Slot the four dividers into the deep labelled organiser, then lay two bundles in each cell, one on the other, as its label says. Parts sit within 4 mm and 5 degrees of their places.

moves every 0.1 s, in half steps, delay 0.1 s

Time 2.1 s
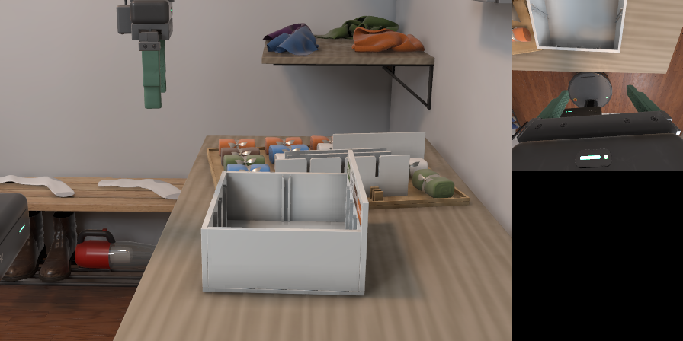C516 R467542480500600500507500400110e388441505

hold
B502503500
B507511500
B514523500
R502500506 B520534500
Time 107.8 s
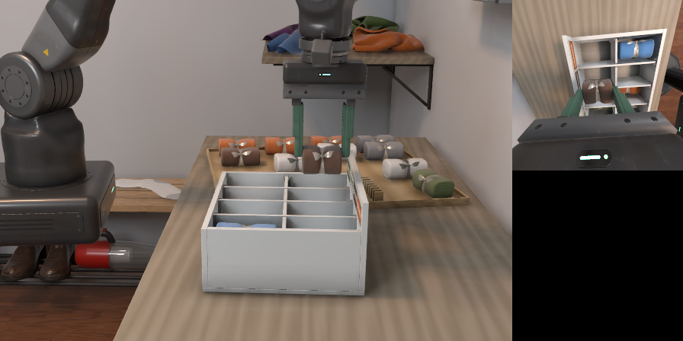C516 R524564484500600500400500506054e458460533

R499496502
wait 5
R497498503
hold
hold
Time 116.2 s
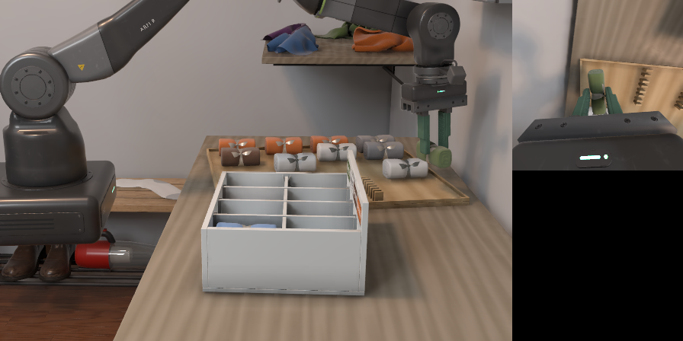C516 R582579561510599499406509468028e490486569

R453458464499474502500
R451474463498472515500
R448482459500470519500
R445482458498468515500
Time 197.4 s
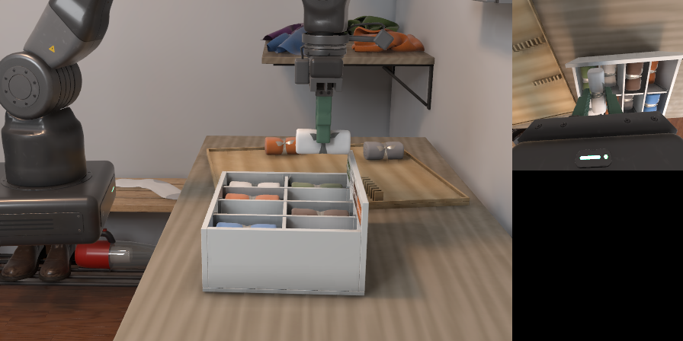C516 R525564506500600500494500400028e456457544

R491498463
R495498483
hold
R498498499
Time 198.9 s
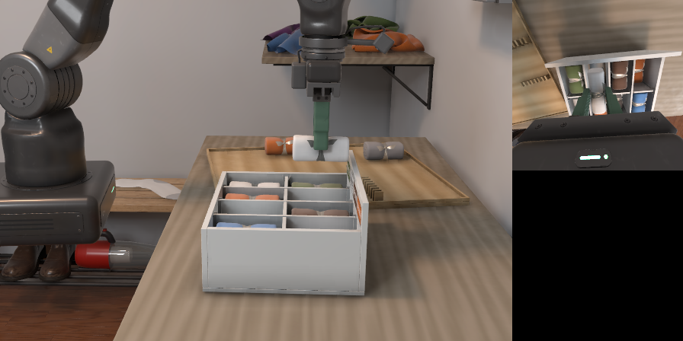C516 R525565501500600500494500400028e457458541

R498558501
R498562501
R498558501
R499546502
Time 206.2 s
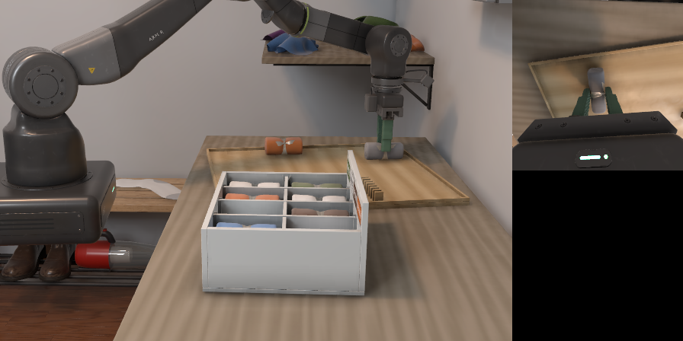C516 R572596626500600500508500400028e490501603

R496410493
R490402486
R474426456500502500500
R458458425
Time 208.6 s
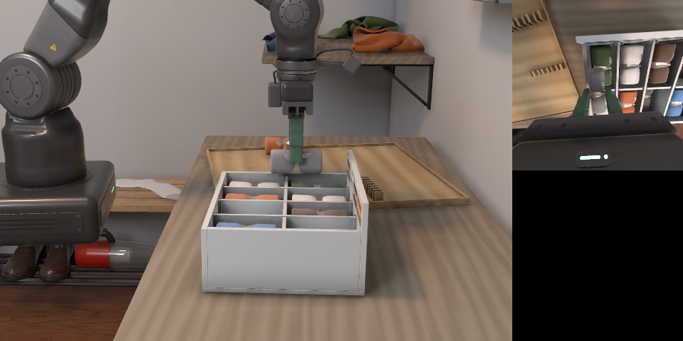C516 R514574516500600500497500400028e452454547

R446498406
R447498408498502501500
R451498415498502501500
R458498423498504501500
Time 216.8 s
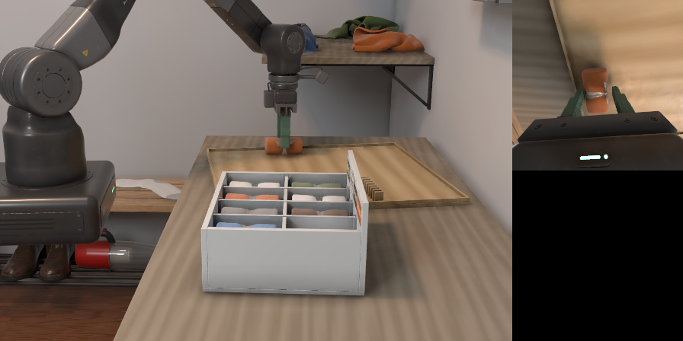C516 R516597637500600500507500400054e459471609

R499500498500500500461
hold
hold
hold
hold
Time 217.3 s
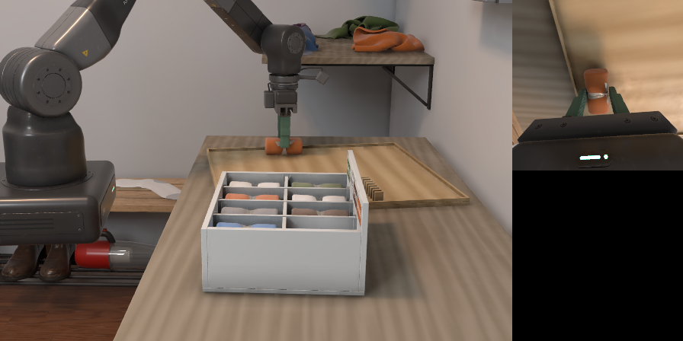C516 R517598637500600500507500400038e459471609

R498500499
hold
hold
hold
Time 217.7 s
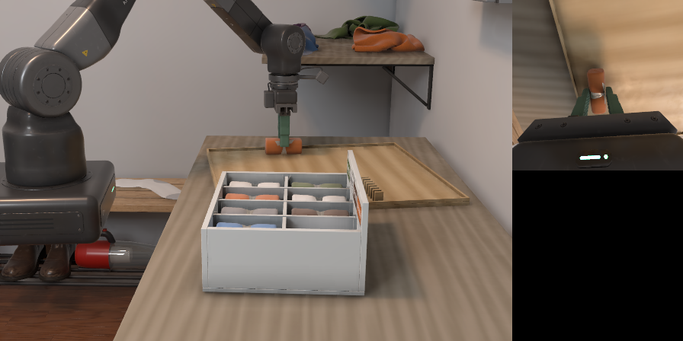C516 R517597637500600500507500400029e459471609

hold
hold
R497472497
R497442497
R498412494
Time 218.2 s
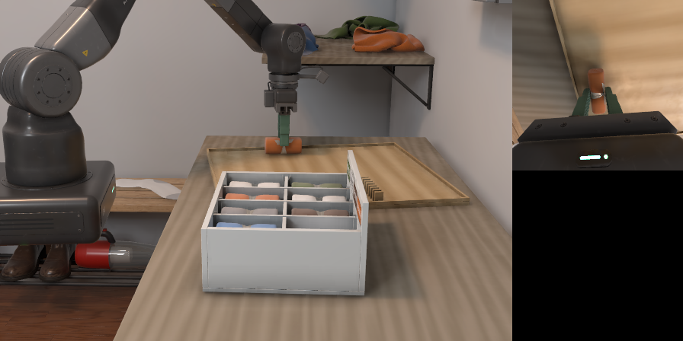C516 R516594637500600500507500400028e457468607

R499404484
R501422449500502500500
R502452418
R503474399500502500500
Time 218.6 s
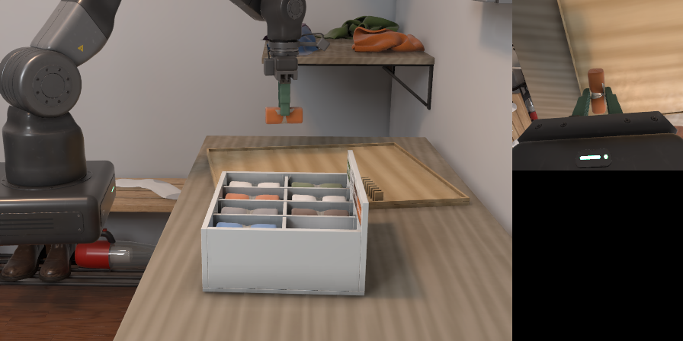C516 R517576629501600500506500400028e451459597

R501486393500502500500
R500490391498502501500
R500490391498504501500
R502488391
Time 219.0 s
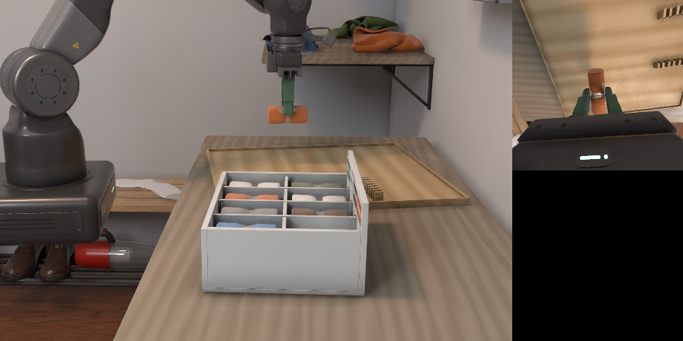C516 R518573606500600500505500400028e449454585

R502490391500502500500
R500490391
R500490391498502501500
R503488393498504499500
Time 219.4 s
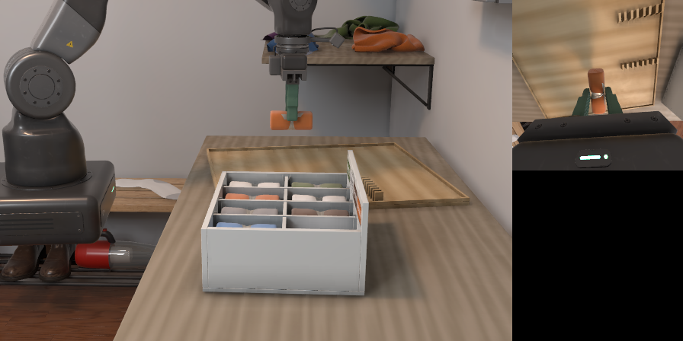C516 R518571582500600501503501400028e448452574

R503490393
R500490391
R500490391500502500500
R503490393
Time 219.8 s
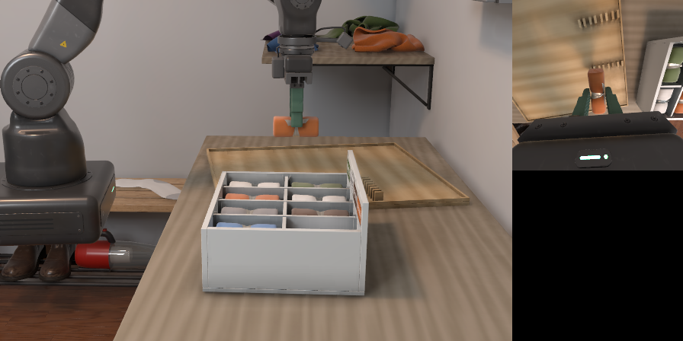C516 R519569558500600500501500400028e448451564

R503490393498504501500
R501490393
R501488393
R501490393498502501500
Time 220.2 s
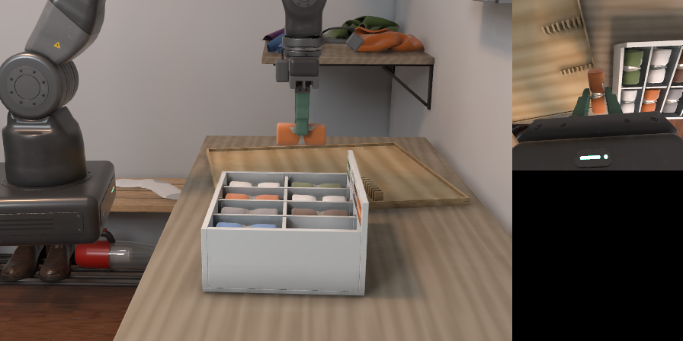C516 R520567534500600501499501400028e450452555

R503490393
R503490393500504500500
R501490395
R501490393498502499500
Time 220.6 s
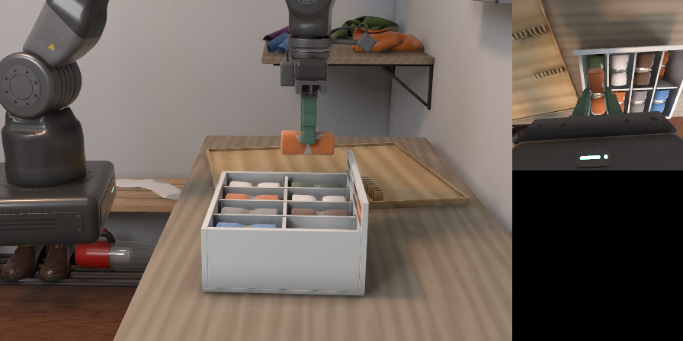C516 R521565510500600501497501400028e454455544

R501490393498502499500
R501492395
R501494395498502501500
R501498401498504501500
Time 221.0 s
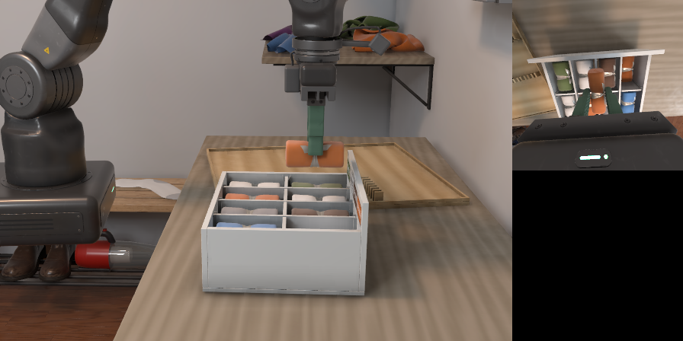C516 R522564487500600500496500400028e458460533

R500502416
R500500439
R500498465
R499498484
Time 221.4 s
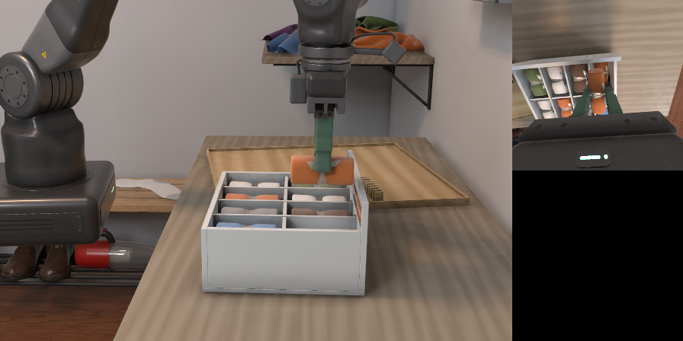C516 R523564470500600500494500400028e461465525

hold
R498498499
R498498501
hold
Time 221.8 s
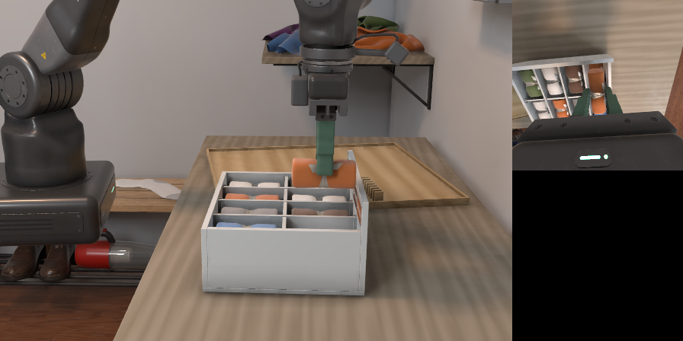C516 R523564468500600500494500400028e461465525

hold
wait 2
R497498505
hold
R497498505
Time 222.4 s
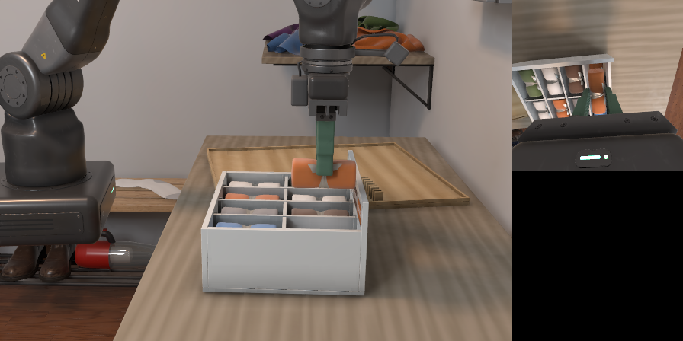C516 R523564469500600500494500400028e461465525

hold
hold
hold
R498518501
R498540501500502500500
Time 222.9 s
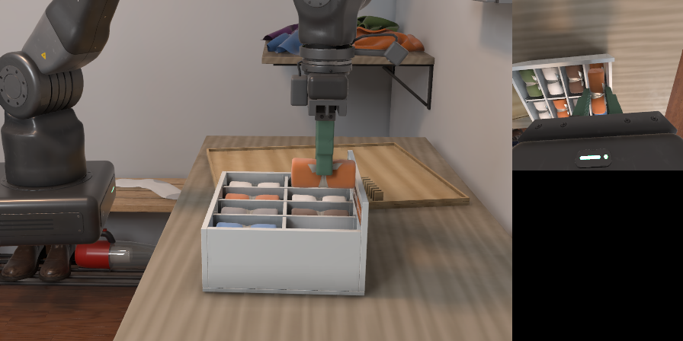C516 R523566469500600500494500400028e461465525

R499558502
R499562502499500498500
R499558502
R496548501
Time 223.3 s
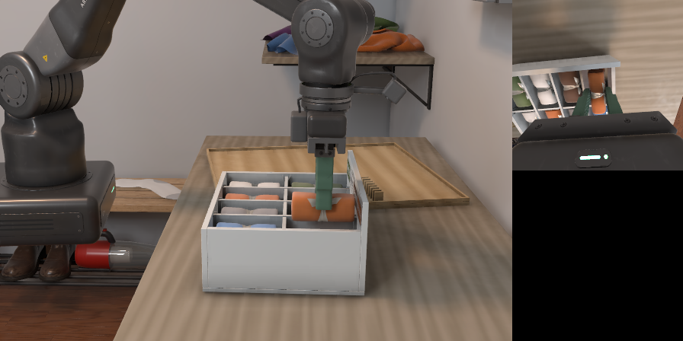C516 R523579469500600500494500400028e466470522

R496534501
R498522501500500500510
R499512502500500500508
hold
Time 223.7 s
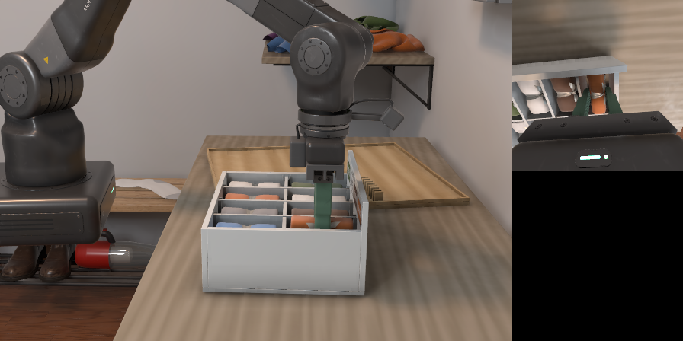C516 R523585469500600500494500400028e468472521

hold
hold
hold
R498472501
R497442503
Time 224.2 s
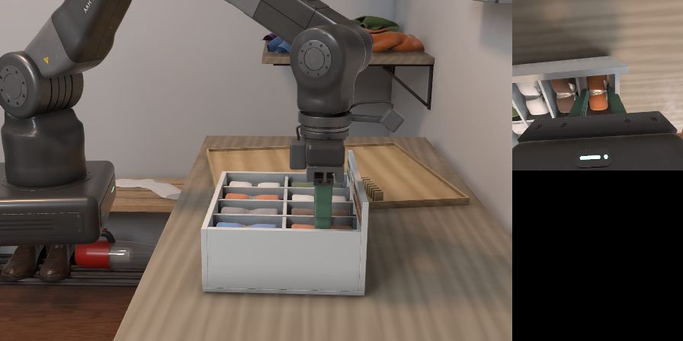C516 R523585469500600500494500400036e467471521

R486418508
R476406518500500500540
R460408527500500500540
R447416537500500500540
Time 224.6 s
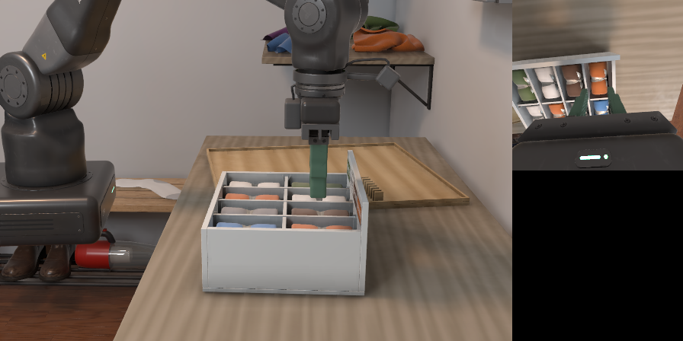C516 R519567471500600500494500400036e457461527

R441420541500500500540
R441422541500500500540
R445428538501500502537
R452438534
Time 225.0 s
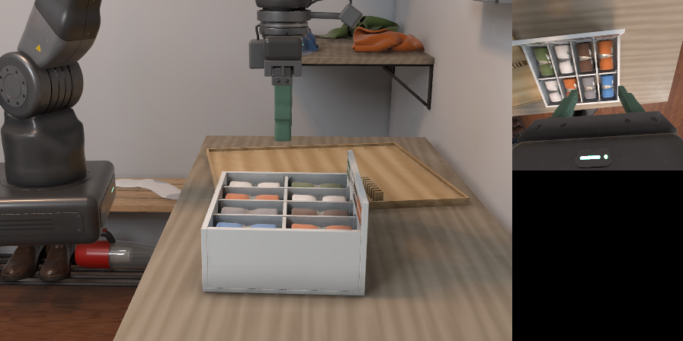C516 R507549479501600500494500400076e442451537

R466456525
R478472517
R490484507
R495494504
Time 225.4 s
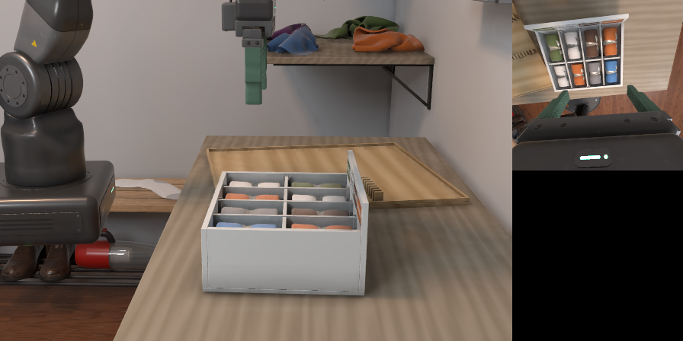C516 R500541484500600500494500400110e435448541

hold
R499498502
hold
hold
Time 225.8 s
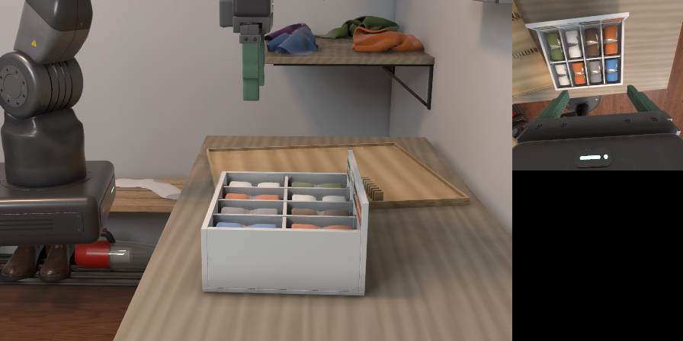C516 R500541484500600500494500400110e435447541

hold
hold
hold
hold
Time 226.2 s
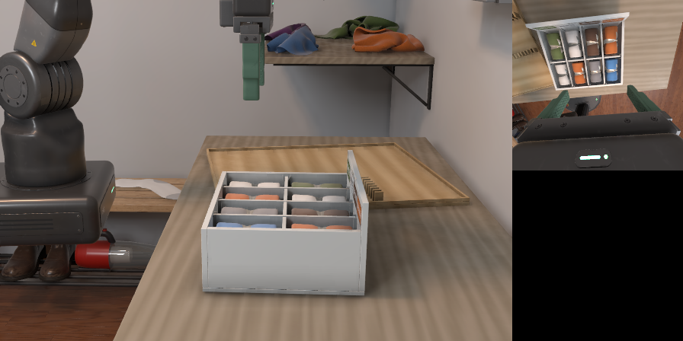C516 R500541484500600500494500400110e435447541

done
